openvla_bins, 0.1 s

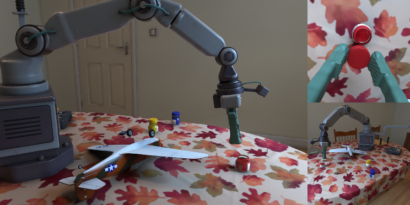R 225 91 685, 17 97 17, -34 22 -92, 30. Camera 1115, 0 -97 -25

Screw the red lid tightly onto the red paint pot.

129 129 127 128 128 128 0
